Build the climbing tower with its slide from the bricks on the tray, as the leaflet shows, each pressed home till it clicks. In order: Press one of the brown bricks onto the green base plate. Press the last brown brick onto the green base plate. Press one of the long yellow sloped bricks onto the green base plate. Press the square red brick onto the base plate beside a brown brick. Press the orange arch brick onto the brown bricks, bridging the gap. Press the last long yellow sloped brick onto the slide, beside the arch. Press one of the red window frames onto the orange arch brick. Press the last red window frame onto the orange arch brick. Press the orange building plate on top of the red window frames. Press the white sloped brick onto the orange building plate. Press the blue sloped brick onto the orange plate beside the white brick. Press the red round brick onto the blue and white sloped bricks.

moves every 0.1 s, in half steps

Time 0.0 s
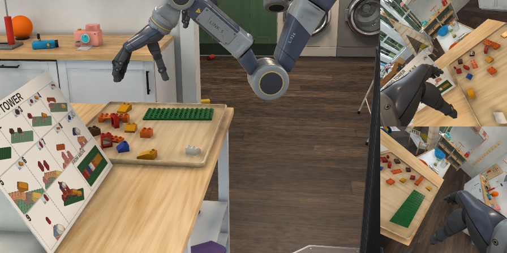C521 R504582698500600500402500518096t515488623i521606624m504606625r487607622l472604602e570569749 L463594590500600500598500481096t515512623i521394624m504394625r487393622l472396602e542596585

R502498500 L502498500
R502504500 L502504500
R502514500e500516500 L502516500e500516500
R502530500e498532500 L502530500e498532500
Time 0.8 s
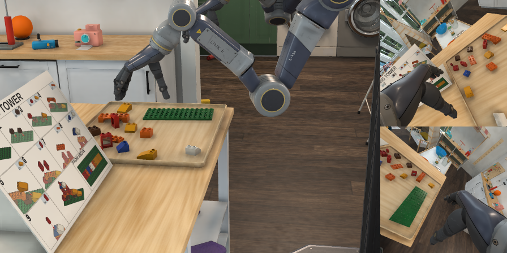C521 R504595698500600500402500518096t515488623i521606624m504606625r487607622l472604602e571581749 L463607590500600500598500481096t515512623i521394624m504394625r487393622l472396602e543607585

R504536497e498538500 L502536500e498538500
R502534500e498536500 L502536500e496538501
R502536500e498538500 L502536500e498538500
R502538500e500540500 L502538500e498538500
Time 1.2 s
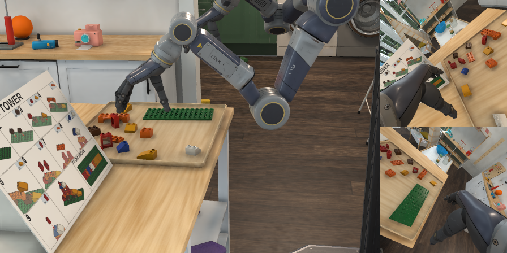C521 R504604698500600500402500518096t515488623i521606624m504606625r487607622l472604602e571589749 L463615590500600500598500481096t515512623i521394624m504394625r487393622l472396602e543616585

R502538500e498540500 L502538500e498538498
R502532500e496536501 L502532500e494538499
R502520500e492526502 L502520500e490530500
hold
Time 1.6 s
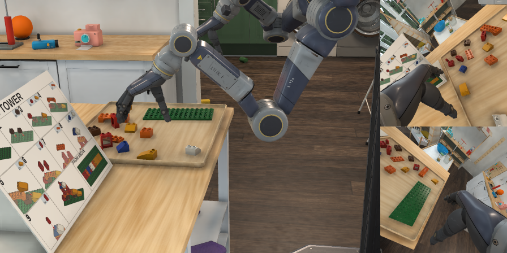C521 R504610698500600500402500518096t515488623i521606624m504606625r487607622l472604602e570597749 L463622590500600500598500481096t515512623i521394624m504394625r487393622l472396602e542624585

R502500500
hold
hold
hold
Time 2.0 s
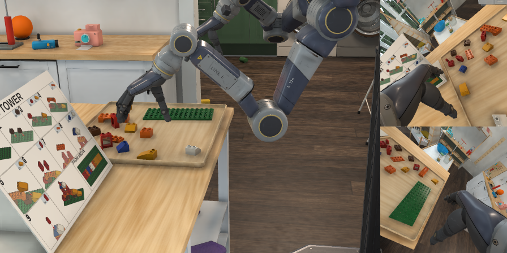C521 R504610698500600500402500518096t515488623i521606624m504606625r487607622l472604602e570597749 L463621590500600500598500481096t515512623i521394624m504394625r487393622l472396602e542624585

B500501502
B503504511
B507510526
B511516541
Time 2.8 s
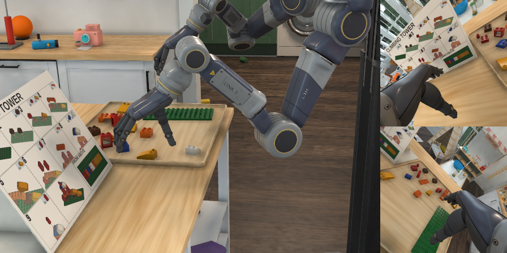C521 R481610657500600500400500494096t515488623i521606624m504606625r487607622l472604602e537597726 L469622542500600500600500506096t515512623i521394624m504394625r487393622l472396602e546624560

B515525564
B514522557
B511518546
L502498502 B507512531
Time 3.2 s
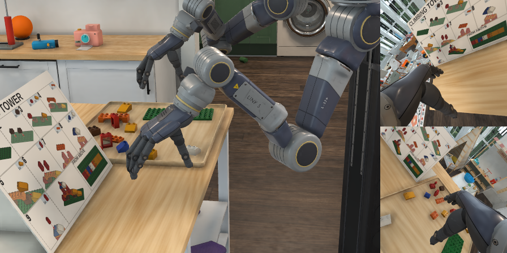C521 R473610628500600500402501478096t515488623i521606624m504606625r487607622l472604602e515597703 L478622512500600501598500522096t515512623i521394624m504394625r487393622l472396602e552624541

B503506515
hold
hold
hold
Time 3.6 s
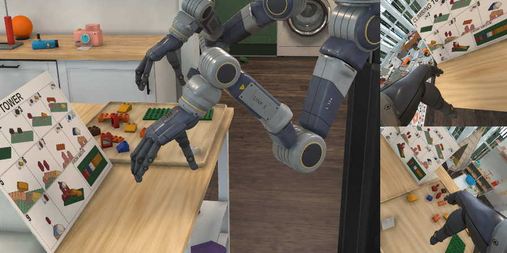C521 R473610626500600500403500476096t515488623i521606624m504606625r487607622l472604602e512597699 L480621511500600500597500523096t515512623i521394624m504394625r487393622l472396602e554624538

hold
hold
hold
hold
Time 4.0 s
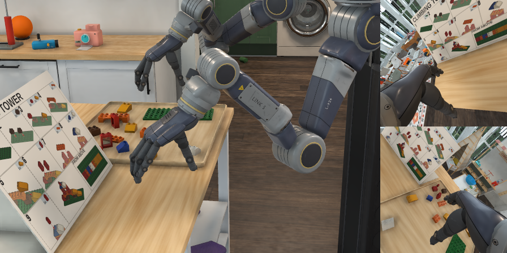C521 R472610625500600500403500476096t515488623i521606624m504606625r487607622l472604602e512597699 L480622510500600500597500523096t515512623i521394624m504394625r487393622l472396602e554624538

hold
hold
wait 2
Ri501500500r500487501l500497502
Ri502500500m501500500r500460494l502476507
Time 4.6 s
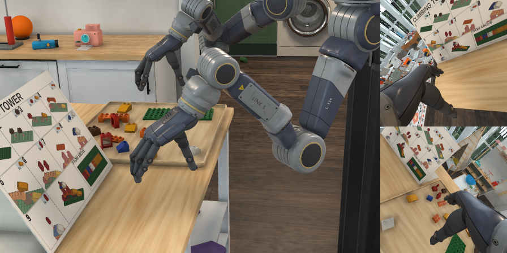C521 R472610626500600500403500476096t515488623i521606624m504606625r488604622l472604603e512597699 L480621510500600500597500523096t515512623i521394624m504394625r487393622l472396602e554624538

Ri502500500m502500500r502439468l506444494
Rm502500500r503449451l507439465
Rr502476453l504462454
Rr501496474l501491465
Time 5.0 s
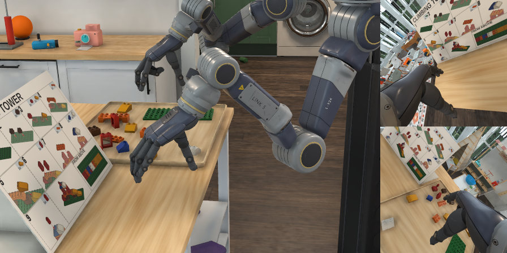C521 R472610626500600500403500476096t515488623i523606624m506606625r490540576l479538575e512597699 L480621510500600500597500523096t515512623i521394624m504394625r487393622l472396602e554624538

Rl500500488
Rt500501501i501497501m500498500l501501495
R496490499500498500500t500510501i501487501m500490500 L510494500500498500500
R485478499500494500500t500512501i500485501m500488500 L522488500500494500500
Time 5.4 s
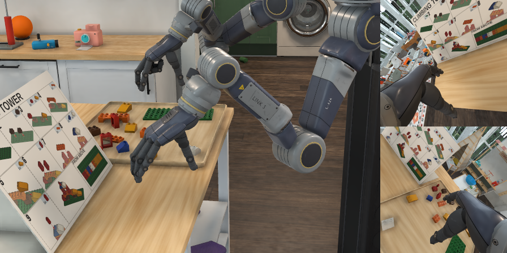C521 R472609625500600500403500476096t515491624i524601626m506603625r490541567l479539561e512596699 L481621510500600500597500524096t515512623i521394624m504394625r487393622l472396602e554624538

R462476495500486500500t500515501i500488500m500488500 L530484498500492500500
R437482492500476500500t500513500i500490500m500488500 L536482497500492500500
R419492492500470500500t500513500i500489500m500488500 L540478496500490500500
R406500490500466500500t500513500i500489500m500488500e482480493 L544476497500488500500
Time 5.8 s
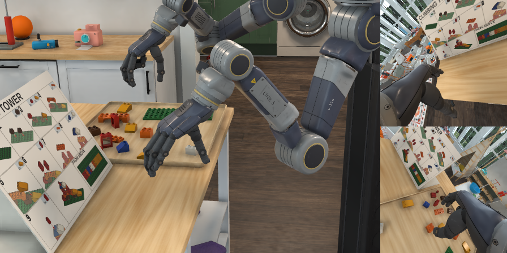C521 R459606624501600501408501461062t515508624i524584626m506587625r490541567l479539560e508593698 L488617510500600500595500530096t515512623i521394624m504394625r487393622l472396602e555625538

R400508489498464502500t500502500i500500499m500496500e479480486 L546474497500486500500
R400516489498462502500t501513499i499495499m500494499r500500498l500500498e477484478 L548474496500486500500
R402524489498464502500t500502500i500497500m500495500r500500499l500500499e473486467 L550472496500488500500
R404532491498466502500t500503500e471486459 L552472496500488500500
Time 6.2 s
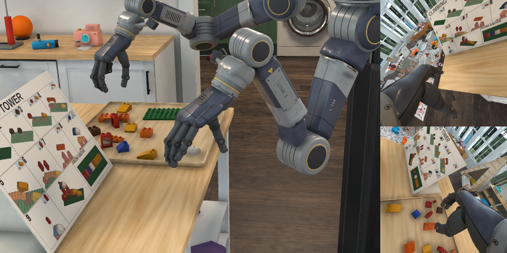C521 R437609622501600500422501437044t516519624i523577625m506578625r490540565l479539559e503588693 L498612509500600500592501540096t515512623i521394624m504394625r487393622l472396602e556625538

R425532493498472502500t500513498i500492500m500492499r500500499l500500499 L542476498500488500500e503496483
R454524495500482502500t499499500i500499500m500499500r500500499l501500500 L528484498502492500500e510496469
R471520496500488502500r500500501l500500501 L518482496500496500500e527490440
R475518497500490502500 L518484498500496500500e554484412
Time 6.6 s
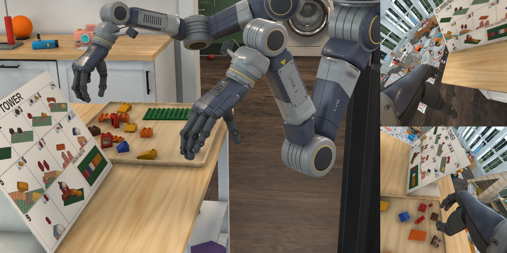C521 R424615620501600500433501425039t515521624i524574625m506575625r490540565l479539559e498586686 L504607508499600500589501546096t515512623i521394624m504394625r487393622l472396602e560624530

R473518497500490502500 L522494500500496500500e557482419
R473518495498488502500 L522496500502496500500e544484444
R467536496500488500500 L528484498502492500500e547470431
R459558498500486500500 L540476498500488500500e564452412
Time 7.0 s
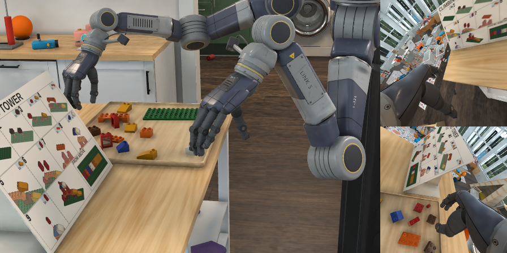C521 R417621620500600500440500420043t514518624i524576625m506576625r490540566l478539560e496585680 L509605508499600500587501550096t515512623i521394624m504394625r487393622l472396602e571620514

R469562498500488500500 L548476496500488500500e569444417
R485550499500494502500 L548476496502488500500e562444431
R498534500500498502500 L544476497502488500500e552446445
R502520502 L540478498500490500500e545450458
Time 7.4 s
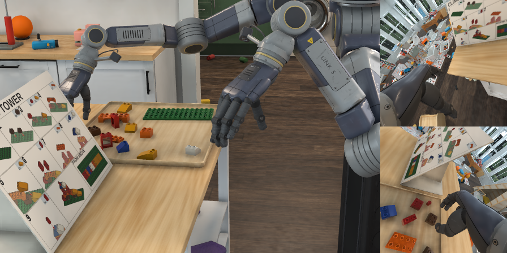C521 R412632619500600500445501416043t514517624i524576625m506576625r490540566l478539560e495586674 L519600507500600500582500558096t515512623i521394624m504394625r487393622l472396602e585608499

R502510502 L536480499500492500500e539458470
R502506502 L531484500500492500500e532464475
L520490500e520476486
L508494500500498500500
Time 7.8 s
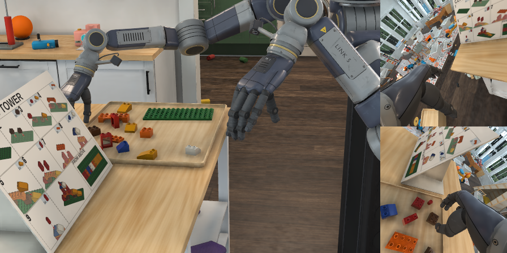C521 R413634619500600500445500416043t514517624i524576625m506576625r490540566l478539560e495587674 L525597507500600500578500562096t515512623i521394624m504394625r487393622l472396602e593600493

hold
hold
hold
hold
hold
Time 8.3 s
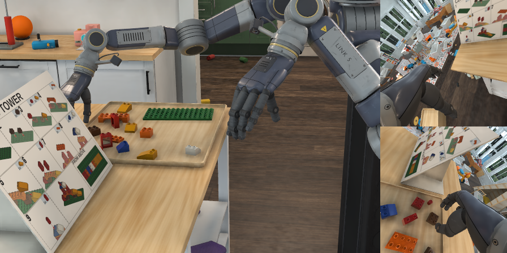C521 R413634619500600500445500416043t514517624i524576625m506576625r490540566l478539560e495587674 L525597507500600500578500562096t515512623i521394624m504394625r487393622l472396602e593600493

R504496501 L504498501
hold
L502498502
hold
hold
hold
L502498502
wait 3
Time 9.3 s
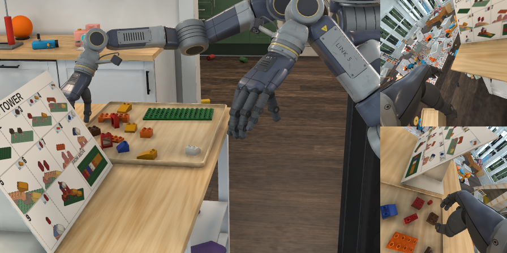C521 R413634619500600500445500416043t514517624i524576625m506576625r490540566l478539560e495587674 L526596507500600500578500562096t515512623i521394624m504394625r487393622l472396602e593600493

R502510502
R500524502
R500538502498502500500
R500546502
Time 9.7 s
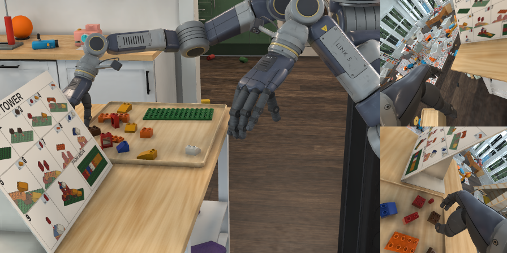C521 R413639619500600500445500417043t514517624i524576625m506576625r490540566l478539560e496589673 L526596507500600500578500562096t515512623i521394624m504394625r487393622l472396602e593600493

R500544502500502500500
R502534500
R502522502
R502512502
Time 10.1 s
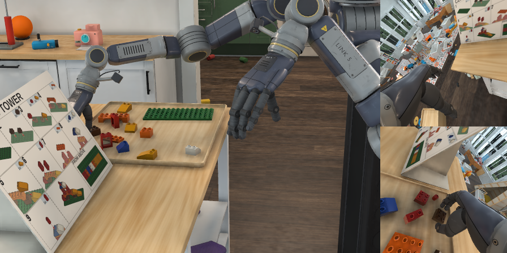C521 R412647619500600500444500417043t514517624i524576625m506576625r490540566l478539560e496592671 L526597507500600500578500562096t515512623i521394624m504394625r487393622l472396602e593600493

R502504502
hold
hold
Rt501505500i500495500m500495500
hold
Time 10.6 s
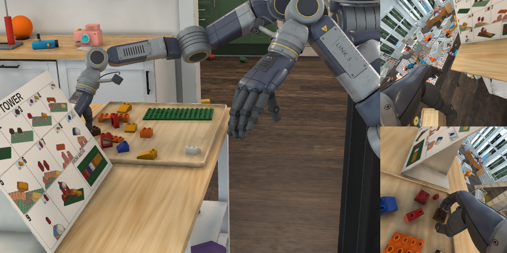C521 R412647619500600500444500417042t515518624i524575625m506575625r490540566l478539560e496592670 L526596507500600500578500562096t515512623i521394624m504394625r487393622l472396602e593600493

Rt500505500i500495500m500495500
Rt500504500i500495500m500495500
Rt500504500i500495500m500495500
Rt500504500i500495500m500495500
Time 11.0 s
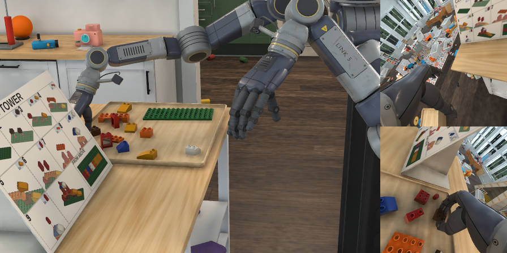C521 R412647619500600500444500417030t515523624i524568625m506568625r490540566l478539560e496592670 L526596507500600500578500562096t515512623i521394624m504394625r487393622l472396602e593600493

Rt500501500i500499500m500499500
Rt501517496i499493498m500493497r500500498l501500498
Rt503533488i498485495m500486494r500500497l501500497
Rt505543480i497479492m499480490
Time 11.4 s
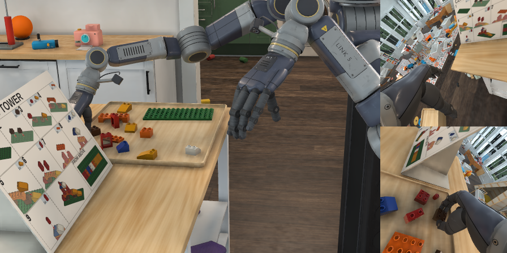C521 R412647619500600500444500417026t515526624i524567625m506567625r490540564l479539558e496592670 L526597507500600500578500562096t515512623i521394624m504394625r487393622l472396602e593600493

R504490501r500500497l501500497
R505474503t505542481i497477492m499478490r500500497
R515462515500496500500l501501497
R532458536500492500500r500500497
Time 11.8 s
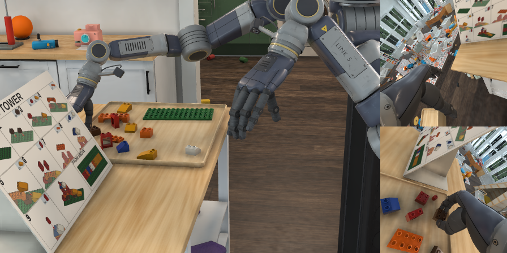C521 R414642621500600500446500416025t515526624i523566625m507566625r490540561l479539555e497592673 L526597507500600500578500562096t515512623i521394624m504394625r487393622l472396602e593600493

R550464557500488500500e528512570
R564470575500484500500t505542480r500501497l500500498e540518580
R572476584500482500500e548522576
R577482587500480498500
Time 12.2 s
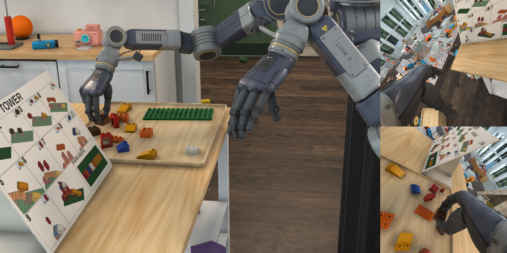C521 R428635638499600500456500410025t515526624i523566625m507566625r491541558l479540552e506596690 L526596507500600500578500562096t515512623i521394624m504394625r487393622l472396602e593600493

R577488587500480498500r499501498l500501499
R575492587500480498500
R577496589500480498500
R577498589500478498500r500502499l500501499e558514547
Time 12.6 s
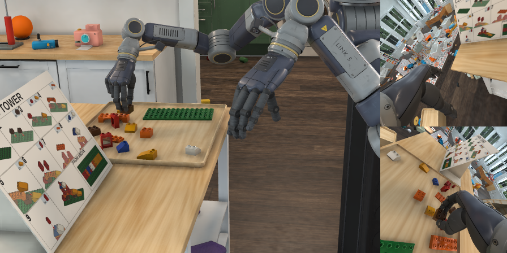C521 R445634657499600500469500405025t515526624i523566625m507566625r490542556l479541552e519602702 L526596507500600500578500562096t515512623i521394624m504394625r487393622l472396602e593600493

R577502587500478498500e558510544
R577506587500480498500e558512535
R572512584500482498500e556512527
R566518576500482498500e551510520
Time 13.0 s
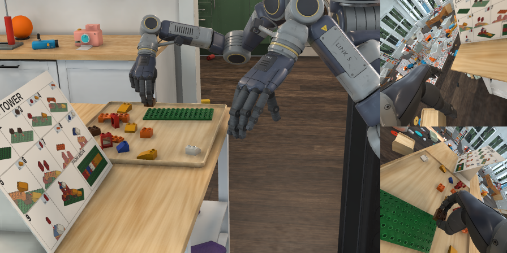C521 R460636675500600500483499401025t515526624i523566625m507566625r490543556l478542551e532605710 L526596507500600500578500562096t515512623i521394624m504394625r487393622l472396602e592600493

R553522559500486500500e539508513
R534526536502490500500
R518526519
R505518507
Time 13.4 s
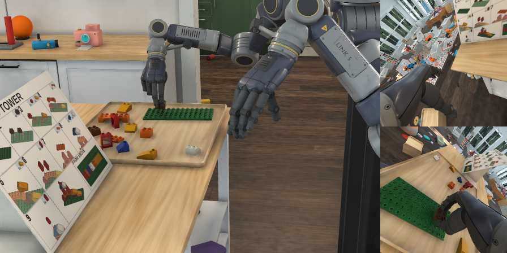C521 R467641682500600500490500401025t515526624i523566625m507566625r490543556l478542551e539607712 L526596507500600500578500562096t515512623i521394624m504394625r487393622l472396602e593600493

R502510502
R502504500
R502502500
hold
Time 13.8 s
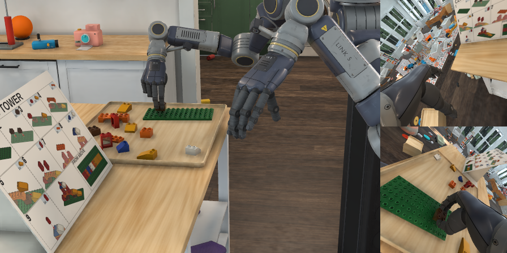C521 R467643682500600500490500401025t515526624i523566625m507566625r490543556l478542551e540608711 L526596507500600500578500562096t515512623i521394624m504394625r487393622l472396602e593600493

hold
hold
hold
hold
hold
R500498500
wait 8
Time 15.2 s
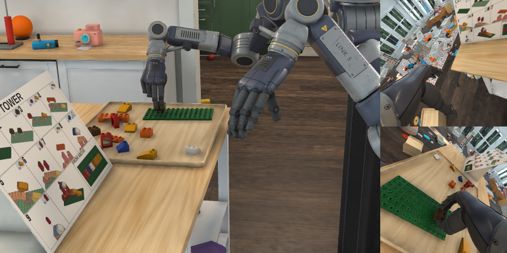C521 R466643682500600500490500401025t515526624i523566625m507566625r490543556l478542551e539607711 L526596507500600500578500562096t515512623i521394624m504394625r487393622l472396602e593600493

R500504500500500498500
R498508500499500496500
R498508498
R497506496
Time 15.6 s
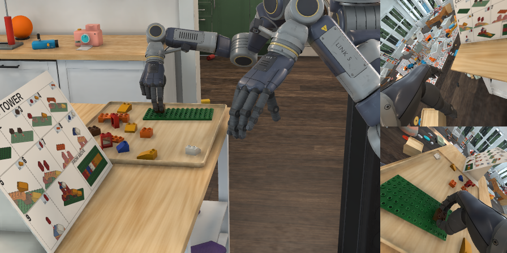C521 R466644682502600500490500401025t515526624i523566625m507566625r490543556l478542551e538607711 L526596507500600500578500562096t515512623i521394624m504394625r487393622l472396602e593600493

R497506496
R500506498
R502508500
R502512500
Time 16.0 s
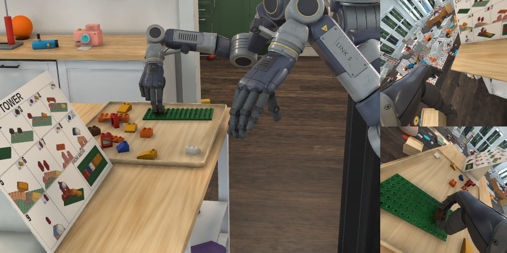C521 R465645681501600500490500401025t515526624i523566625m507566625r490543556l478542551e538608711 L526596507500600500578500562096t515512623i521394624m504394625r487393622l472396602e593600493

R502516500
R502518500
R502516502
hold
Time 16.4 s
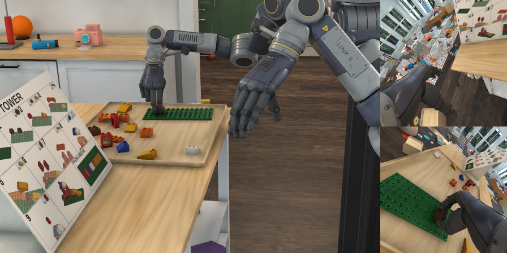C521 R465646681501600500489500401025t515526624i523566625m507566625r490543556l478542551e538608710 L526596507500600500578500562096t515512623i521394624m504394625r487393622l472396602e593600493

hold
R502508500500500498500t503523493i499489497m499489496
R502502500t500501500i500499500m500499500
R502500502t500499500i500502500m500501500
